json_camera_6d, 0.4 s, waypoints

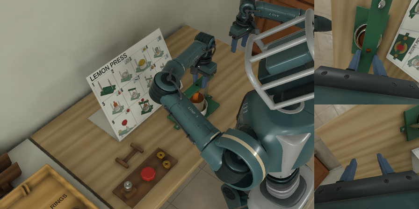R 361 -257 1600, 0 68 73, -78 45 -43, 55. L 173 -87 1470, 0 68 73, -76 -48 44, 31. Base. Camera 2033, 1 -68 -73
{"right": {"position": [0.361, -0.257, 1.600], "rotation": [0.626, 0.572, -0.531, -0.780, 0.455, -0.430], "gripper": 0.055}, "left": {"position": [0.173, -0.087, 1.470], "rotation": [-0.652, 0.553, -0.519, -0.758, -0.477, 0.445], "gripper": 0.031}, "base": [0.000, 0.000, 0.000]}

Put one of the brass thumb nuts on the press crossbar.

{"right": {"position": [0.361, -0.257, 1.600], "rotation": [0.626, 0.572, -0.531, -0.780, 0.455, -0.430], "gripper": 0.055}, "left": {"position": [0.173, -0.087, 1.471], "rotation": [-0.646, 0.557, -0.522, -0.763, -0.473, 0.440], "gripper": 0.050}, "base": [0.000, 0.000, 0.000]}
